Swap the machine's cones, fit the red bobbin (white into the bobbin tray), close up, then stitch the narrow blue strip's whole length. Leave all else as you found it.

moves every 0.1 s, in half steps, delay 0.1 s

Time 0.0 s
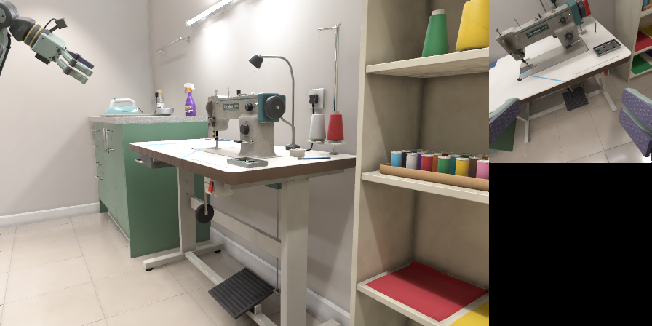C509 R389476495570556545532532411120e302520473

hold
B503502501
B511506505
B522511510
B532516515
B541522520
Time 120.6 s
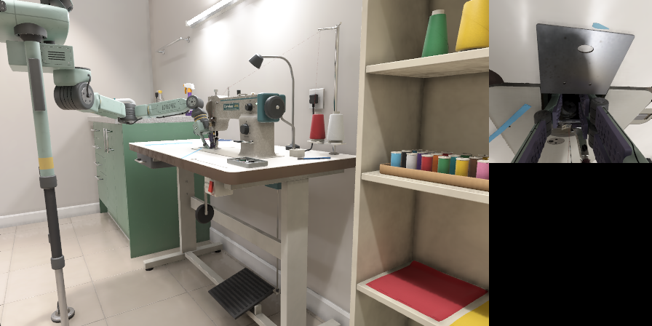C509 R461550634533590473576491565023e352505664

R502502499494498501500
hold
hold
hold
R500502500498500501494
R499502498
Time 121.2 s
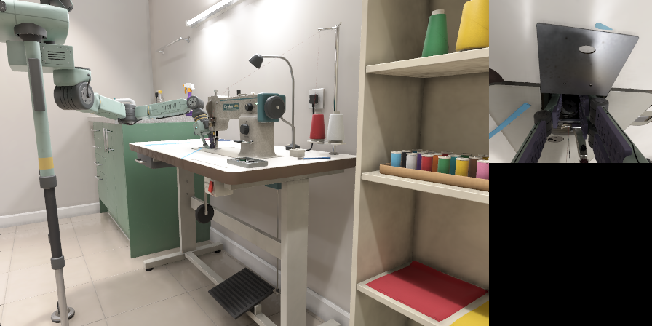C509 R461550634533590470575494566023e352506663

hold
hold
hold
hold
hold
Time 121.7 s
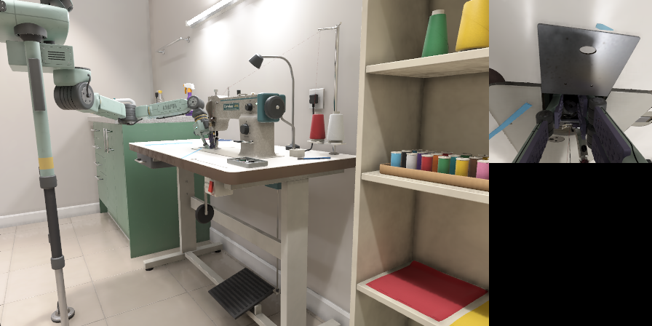C509 R461550634532590470576495565019e352506663

hold
R502502499500496500500
R499502498501494502500
R499502498500494504500
R499502498500496504500
hold
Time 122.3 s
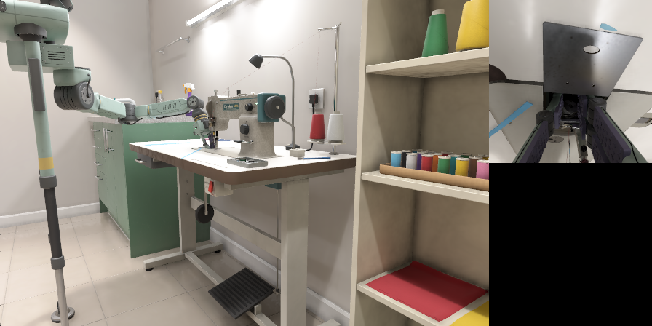C509 R461550634532590471574496568019e352505663

hold
hold
R499502498499498503500
R497502497499496503500
hold
hold
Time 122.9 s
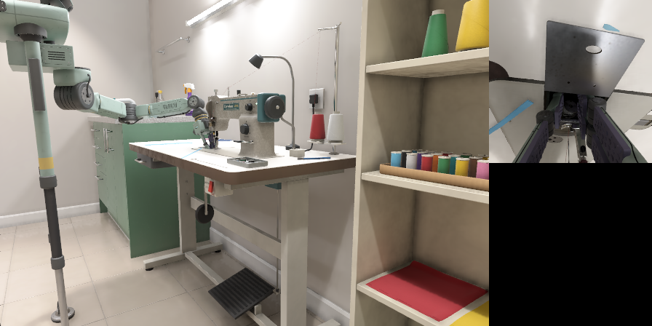C509 R461550634531591471572497569019e353505663

hold
R499502498501500502504
R500502500
R503502501500500500500
R503502503
R502502504
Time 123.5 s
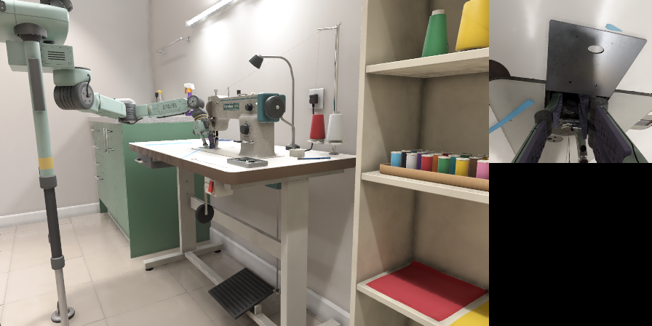C509 R461550633531590471572497569023e352505663

R502500504501502502500
R501496506501508502500
R501492508503514503500
R498486510505518502500
R495484509505520502494
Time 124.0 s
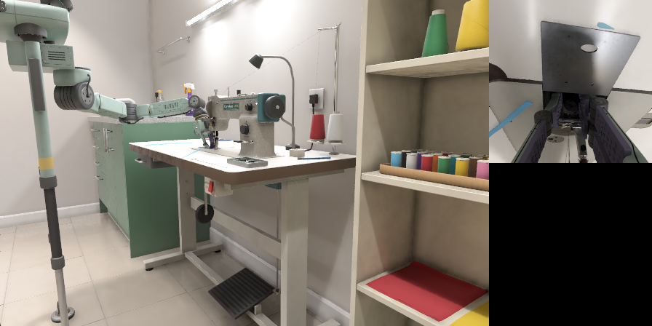C509 R461549634529591470576497565023e354504663

R495492502504514500500
R495498498502508499500
hold
hold
R500502500
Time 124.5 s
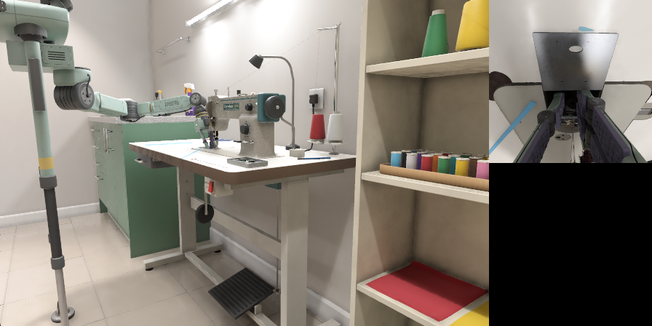C509 R460547635525592470582496556017e355502663

R499506498
R501508497
R502508499
hold
hold
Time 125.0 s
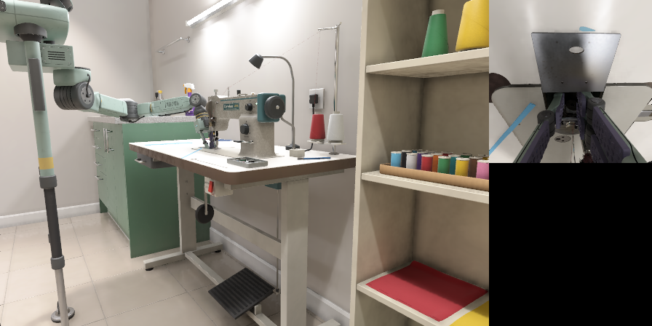C509 R460548635526592470582495557017e355503663

R500500500
R499496503501500502506
R502494504501498502500
R503494503500494500500
R503496501
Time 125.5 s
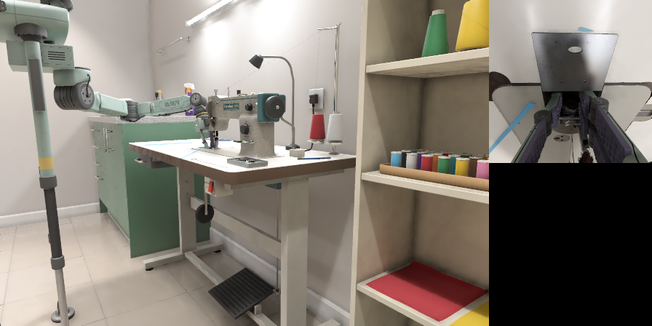C509 R460548635525592470582496557023e355502663

hold
hold
hold
R503502503502504499494
R506504504501508497500
R505504502501510497500
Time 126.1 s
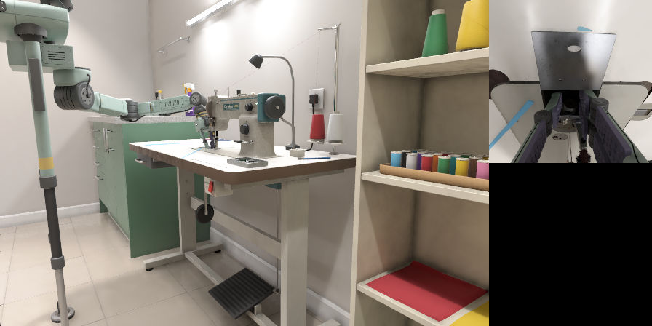C509 R460547635526592471582495558023e355502663

R505504502501510497500
R504506500502506499500
R504508498
R503510497
R503510497
